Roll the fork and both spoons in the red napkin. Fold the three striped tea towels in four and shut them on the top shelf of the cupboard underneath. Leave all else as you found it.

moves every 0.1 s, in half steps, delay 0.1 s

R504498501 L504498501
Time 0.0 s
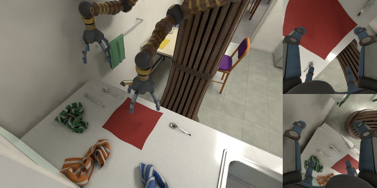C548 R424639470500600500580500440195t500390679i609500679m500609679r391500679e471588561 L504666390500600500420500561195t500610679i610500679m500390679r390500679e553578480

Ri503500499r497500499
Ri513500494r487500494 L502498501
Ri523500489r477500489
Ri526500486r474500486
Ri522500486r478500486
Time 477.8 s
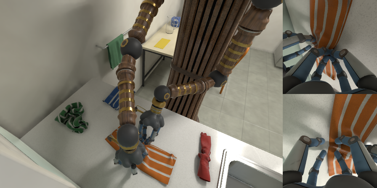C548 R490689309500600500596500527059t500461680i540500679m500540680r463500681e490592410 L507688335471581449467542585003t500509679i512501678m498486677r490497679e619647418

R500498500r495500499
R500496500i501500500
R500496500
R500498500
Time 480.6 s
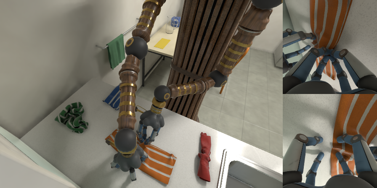C548 R489692306501600500596499527069t500456679i545500679m500544678r455500679e496589405 L507688335471581449467542585003t500509679i512501678m498486677r490497679e619647418

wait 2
Rt500505500i495500500m499496501r506500500
R503500508
Rm500496500
R502500507t500505500i495500500m500495500r506500500
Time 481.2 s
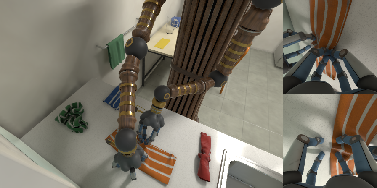C548 R489692306501600500596499527062t500460679i541500679m500542679r460500679e496589405 L507688335471581449467541585003t500509679i512501678m498486677r490497679e619647418

R502500507i495500500m500495500r506500500
R503500510t500504500i495500500r506500500
Rt500505500i495500500m500495500r506500500
R501500509i495500500m501496500r506500499
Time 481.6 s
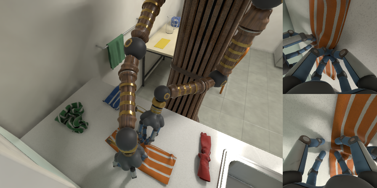C548 R490692307501600500596499527052t500464679i536500679m499536678r466500679e494590406 L507688335471581449467541585003t500509679i512501678m498486677r490497679e619647418

R503500508t500504500i495500500m501496500r506500499
R503500508t500505500i495500500m501496500r506500500
R503500508i495500500m501496500
R503498510t500505500i495500500m501496500r504500500
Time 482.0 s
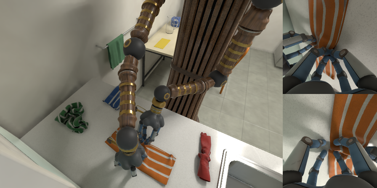C548 R490692307501600500596499527042t500470679i530500679m499532678r473500679e493591408 L507688335471581449467541585003t500509679i512501678m498486677r490497679e619647418

Rt500505500i495500500m500496501r505500500
R503500508t500505500i495501500m500496501r505500500
R502498507t500505500i495501500m500496500r505500500
R502500507t500505500i495500500m500495500r506500500
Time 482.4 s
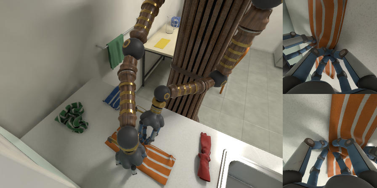C548 R491692308501600500596499527031t500476679i525500679m499527679r478500679e492592409 L507688335471581449467542585003t500509679i512501678m498486677r490497679e619647418

R502500507t500505500i495500500m501495500r506500500
R503498508t500505500i495500500r506500499
Rt500505500i495500500m501496500r506500499
R502498507t500505500i495500500m500495500r506500499
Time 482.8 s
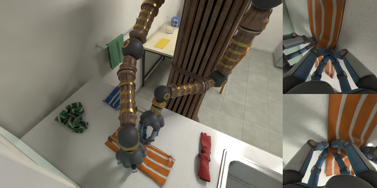C548 R491692309501600500596499527021t500482679i520500679m500522679r483500679e491593410 L507688335471581449467541585003t500509679i512501678m498486677r490497679e619647418

R503498508t500505500i494500500r506501500
R503500508t500505500i494500500m500495500r506501500
R502500507t500506499i493500499m500494499r507502499
R503500508t500507499i492500499m500498499r509502500
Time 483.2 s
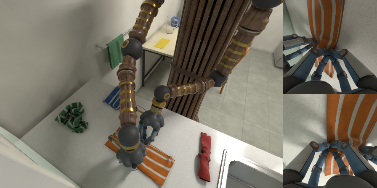C548 R491692310501600500596500527014t500486680i515500680m500519680r486498681e490594411 L507688335471581449467542585003t500509679i512501678m498486677r490497679e619647418

R503502508t500503499i491500499m500499499r510502500
R503502508t500507497i491500496m500492497r509501495
Rt500509495i489500493m501488495r511501492
R502504507i489500493
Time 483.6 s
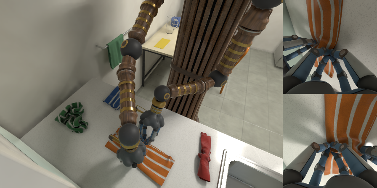C548 R491691310500600500596500527013t500487681i513500682m499519680r491499683e489594412 L507688335471581449467542585003t500509679i512501678m498486677r490497679e619647418

Rm501489495
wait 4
R502492505t500511494i484501491m501484492r515500491 L499490502
R503482503t500516491i477501486m501477487r523500485 L499482504497498501500
R504468501497500501500t500518489i474501483m501474485r526499483 L500470506
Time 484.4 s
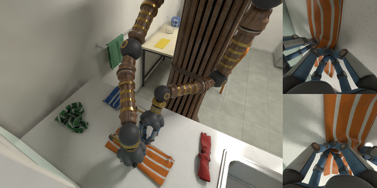C548 R492691311500600500596500527009t500489680i513499681m499518680r490501681e489595412 L507687335471581449467542585003t500509679i512501678m498486677r490497679e619647418

R503456503r526498483e479490505 L502462507497500501500
R502452505i474501483e478486502 L500458504
R501452503498500499500m502479487e483486500 L501460503497500501500
R501454503 L501460503
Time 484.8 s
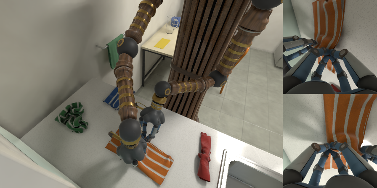C548 R492684310500600499596501527003t500491679i512499680m498513678r491502680e484594414 L507681336471580448466542584003t500509679i512501678m498486677r490497679e619647418

R501454503499500502500 L503458503
R501456503 L502458505
R501454503500500500500 L502460505497500501500
R500454504498500499500 L502460505497502501500
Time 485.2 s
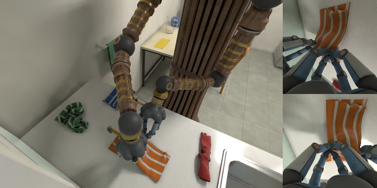C548 R492675310499600497596502527003t500491679i512499680m498513678r491502680e480592416 L507672336470579447466543584003t500509679i512501678m498486677r490497679e618647417

R499454508498502499500 L504460506497504501500
R498456510497506501500 L503460508496506500500
R499456513497506501500 L505462508496506500500
R499456515497506501500 L503460508496506500500
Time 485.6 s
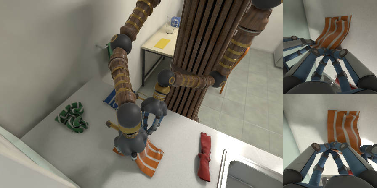C548 R492664311498600496597503525003t500491679i512499680m498513678r491502680e476591418 L507663337468578446468545584003t500509679i512501678m498486677r490497679e618647417

R497456514497508501500 L503460508497506501500
R498458512496508500500 L503460508497508501500
R498458512496506499500e482490508 L503460508496506500500
R499456515498506499500 L503460508496506500500
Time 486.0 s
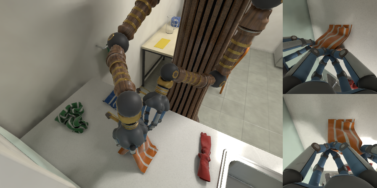C548 R491654314497600493598504519003t500491679i512499680m498513678r491502680e472591421 L508654338464576446472547584003t500509679i512501678m498486677r490497679e617647417

R497456514497508501500 L503460508496506500500
R499456513497508501500 L505460508497506501500
R499458513497506501500 L505460508497506501500
R498462510497506501500 L504464506498506499500
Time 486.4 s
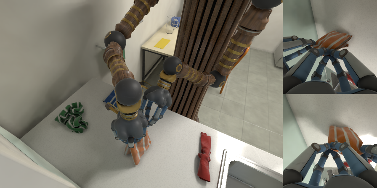C548 R490645316497599490599505514003t500491679i512499680m498513678r491502680e468590423 L508646340462575446476549584003t500509679i512501678m498486677r490497679e617647417

R498468510498504499500 L502472505496506499500
R499476508498504499500 L503478503
R500484506 L503486503
R502490505 L501492503
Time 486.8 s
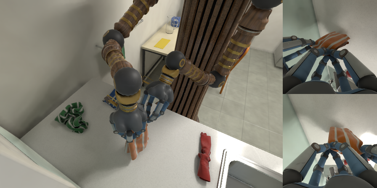C548 R490638318496599488599505510003t500491679i512499680m498513678r491502680e466589425 L509639341460574446479551584003t500509679i512501678m498486677r490497679e615646416

L501496503
hold
hold
hold
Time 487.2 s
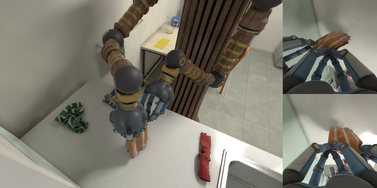C548 R490637318496599489599505510003t500491679i512499680m498513678r491502680e466589425 L509638341460574446479551584003t500509679i512501678m498486677r490497679e615646415

hold
hold
hold
R494496511498504499500 L498496506498506499500
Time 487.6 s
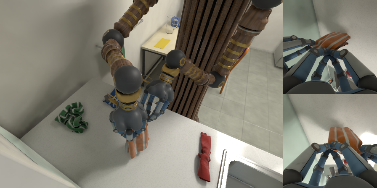C548 R490637318496599489599505510003t500491679i512499680m498513678r491502680e466589425 L509639341460574446479551584003t500509679i512501678m498486677r490497679e615646416

R486492520497510497500 L494492511496510499500
R478488530496516494500 L488488515497514497500
R472486539496518494500 L485486518496518494500
R469486542494520493500 L484484520494520493500
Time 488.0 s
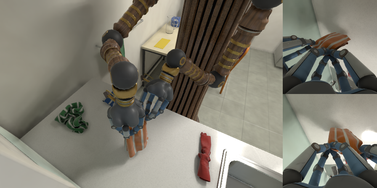C548 R488636321497599487600503505003t500491679i512499680m498513678r491502680e464592429 L508638342458573447484552584003t500509679i512501678m498486677r490497679e614646415

R471484542494522493500 L484486520494520493500
R471484542497520492500e481516540 L487486518496518494500
R472484541497520492500e481514540 L487484518496518494500
R472486541496520494500 L485484518496520494500t500484490
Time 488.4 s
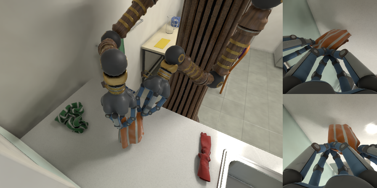C548 R480633330500598483599497487003t500491679i512499680m498513678r491502680e459597439 L503634346454574451501556583003t500509679i512501678m498486677r490497678e612646414

R472486541496520494500 L485486518496520494500
R470484540495522492500 L487486518494520493500
R469484542495522492500e482508542 L487486518494520493500
R471486542496520494500e470494546 L485484518496520494500
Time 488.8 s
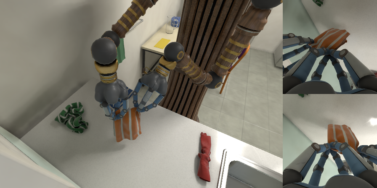C548 R473630339503598478596491472003t500491679i512499680m498513678r491501680e457602449 L500631350450574455516559579003t500509679i512501678m498486677r490497678e609645413

R472484541496520494500e467488547 L485484518496518494500
R470484540496520494500e470490546 L485486518496518494500
R472484541497520492500e481500544 L485486518496520494500e476496495
R472486541495520492500e493512542 L487486517496520494500
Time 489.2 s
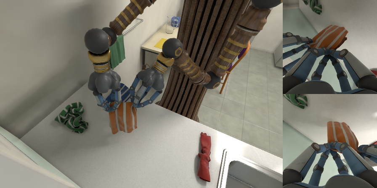C548 R467627346503597474590486459003t500491679i512499680m498513678r491501680e450601460 L496629354448575459528560575003t500509679i512501678m498486677r490498678e606644411

R474486539495520492500 L487486518496520494500
R474492541494520493500 L485486518494518493500
R474500541494518493500 L480490518494518493500
R473502543495516492500 L475496520494518493500
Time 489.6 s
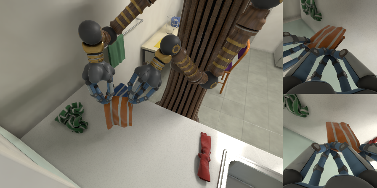C548 R459624356505595469581478445003t500491679i512498680m498513678r491501680e450606470 L491626358446576465543561566003t500508679i512501678m498486677r490498678e601643410

R473504543495516492500 L470500523492518493500
R473504543494516493500 L467502524493518491500
R473504543494516493500 L467502524493518491500
R473502543495516492500 L468500522492518493500
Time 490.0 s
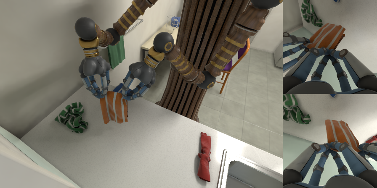C548 R452625365506593463572470437003t500491679i512498680m498513678r491501680e454612481 L484626363446578468556561556003t500508679i512501678m498486677r490498678e596641408

R473502543495516492500 L468502522492518493500
R473502543494516493500 L468502522494518493500
R473504543494516493500e521522540 L468502522495518492500
R474504541492516493500e520520538 L468500522492518493500
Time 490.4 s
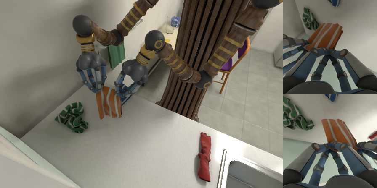C548 R445626374507590458562463430003t500491679i512498680m498513678r491501680e459619490 L476627368447580471566560544003t500508679i512501678m498486677r490498678e590639407

R474504541495516492500 L467502524492518493500
R473504543495516492500 L467504524493518491500
R473502543494518493500 L468500522493518491500
R475502544494518493500 L468502522492518493500
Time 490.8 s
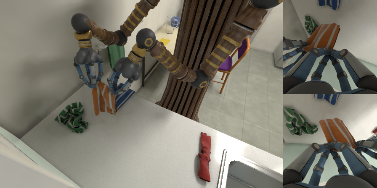C548 R439627383507588452550456426003t500491679i512498680m499513678r491501680e464623498 L468628373449582473576557531002t500508679i512501678m498486677r490498678e584636405

R475502542495516492500 L470502523494518493500
R477502538494514493500 L473500520494516493500
R482502532496512494500 L477500515496512494500
R487502523497508497500 L485500511497510497500
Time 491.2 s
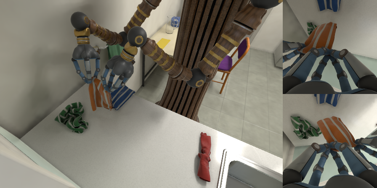C548 R433628391506585448539450423003t500491679i512498680m499513678r491501680e471628503 L462628377450583475582554519002t500508679i512501678m498486677r490498678e578633404

R492500514499506497500 L491498507496508499500
R499498508 L498500506498504499500
hold
hold
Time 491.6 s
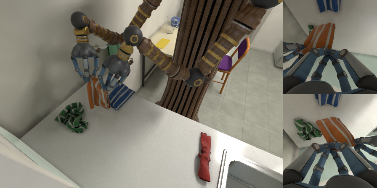C548 R430629395505584446533447422003t500491679i512498680m499513678r491501680e473630504 L458629379451584476584552512002t500508679i512501678m498486677r490498678e576632403

hold
hold
hold
R505498498
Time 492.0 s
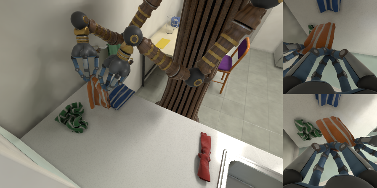C548 R430629396505584446533447422003t500491679i512498680m499513678r491501680e473630504 L458629379451584476584552512002t500508679i512501678m498486677r490498678e576632403

hold
hold
hold
R504498501498500499500
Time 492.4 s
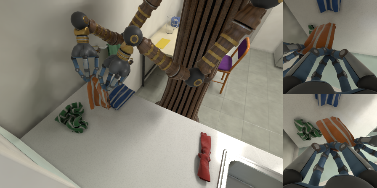C548 R430629395505584446533447422003t500491679i512498680m499513678r491501680e473630504 L458629379451584476584552512002t500508679i512501678m498486677r490498678e576632403

hold
hold
R504504501499500502500 L506504502
R505512504 L507512505
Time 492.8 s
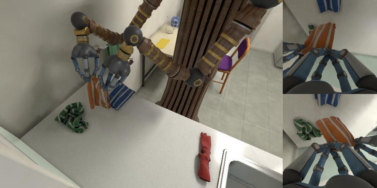C548 R430629395506584445533447422003t500491679i512498680m499513678r491501680e473630504 L458629379451584476584552512002t500508679i512501678m498486677r490498678e576632403

R508520507 L508520507
R508526512 L510526508497500501500
R508528512499500502500 L512530509
R508528512497500501500e529514509 L511530511
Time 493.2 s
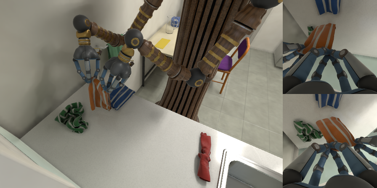C548 R431633397505583445533447422003t500491679i512498680m499513678r491501680e478633505 L459634380451584476584553512002t500508679i512501678m498486677r490498678e579634404

R510526514 L512526513499500502500
R513524518 L513524516
R516520521499500502500 L516522521497500501500
R516518525 L517516523
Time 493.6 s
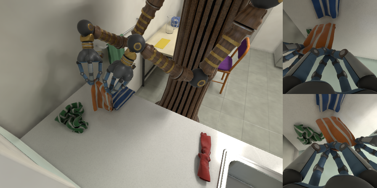C548 R432639399505583444533446423003t500491679i512498680m499513678r491502680e486637506 L461640383451583475584553512002t500508679i512501678m498486677r490498678e584637407

R518516526 L518516526497500501500
R518516526499500502500 L516516525
R516516525 L518516526
R517516523498500499500 L518516526499500502500
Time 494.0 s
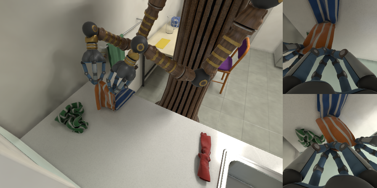C548 R435643405503582443534445424003t500491679i512498680m499513678r491501680e497641506 L464644388450583474583554511002t500508679i512501678m498486677r490498678e589639410

R519516524 L516516525497500501500
R518516526499500502500 L519516524
R518516526 L517516523
R517518523500500500500 L516518525499500502500
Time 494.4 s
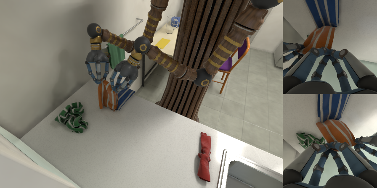C548 R438647410503581441534444424003t500491679i512498680m499513678r491501680e509645502 L467648394450582473583554510002t500508679i512501678m498486677r490498678e593641413

R517518523 L516518525
R517518523500500500500 L517518523497500501500
R515518523 L517520523
R517520522 L515518523
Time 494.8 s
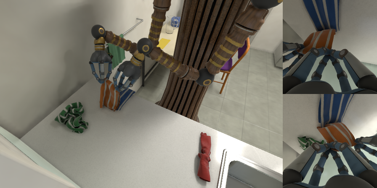C548 R441652416503580441534444425003t500491679i512498680m499513678r491501680e521647495 L470652399449581472583555510002t500508679i512501678m498486677r490498678e598643416

R516518521499500502500e538500474 L514516518
R513514516e527500485 L513514516499500502500
R512510513e519500490 L510510512
R506506511e509500493 L507506509
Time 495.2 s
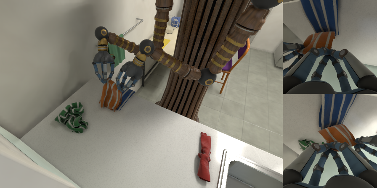C548 R443655419502580440535443425003t500491679i512498680m499513678r491501680e530647489 L472656403449581472583555509002t500508679i512501678m498486677r490498678e602644418

R504502506 L504502506
hold
hold
hold
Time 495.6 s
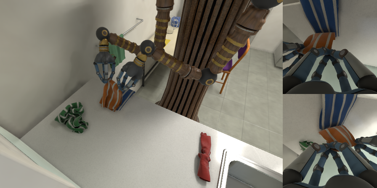C548 R444657421502580440535443425003t500491679i512498680m499513678r491501680e532647487 L473657405448581471582556509002t500508679i512501678m498486677r490498678e603644418

L504498500
hold
hold
hold
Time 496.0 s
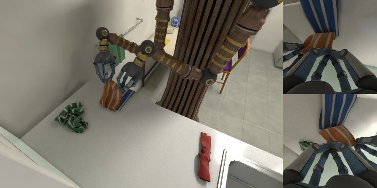C548 R444657421502580440535443425003t500491679i512498680m499513678r491501680e532647487 L473657405448581471582556509002t500508679i512501678m498486677r490498678e603645418

R505502504 L505502504
R507506509 L509508510
R511512515e519500494 L513514516
R514516518e526498493 L517516517497500501500
R516518521499500502500e528498487 L518516520
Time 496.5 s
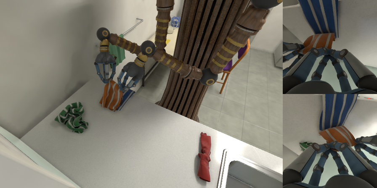C548 R445658422502580440535443425003t500491679i512498680m499513678r491502680e535647486 L474659406448581471582556509002t500508679i512501678m498486677r490498678e605645419

R515518523e527498485 L518518520
R514518520e525498486 L516518519
R514518520500500500500 L514518518
R514518520498500499500 L516520519497500501500
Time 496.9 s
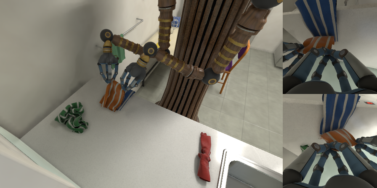C548 R448663427502580440535443426003t500491679i512498680m499513678r491502680e542647483 L477663411448580470582556509002t500508679i512501678m498486677r490498678e610646421

R514518520 L516520519
R514518520499500502500 L516518521
R514520520 L514518520
R514520520499498502500 L514520520499500502500
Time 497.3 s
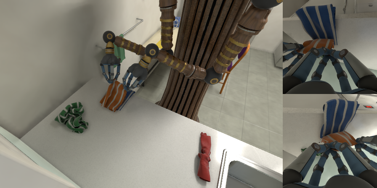C548 R450667432501579439535442426003t500491679i512498680m499513678r491502680e547646480 L480668415448580469582557508002t500508679i512501678m498486677r490498678e614647423

R514520520 L514520518
R514518518500500500500 L514520518497500501500
R514518518 L514520520
R512518519499500502500e517498506 L514518520
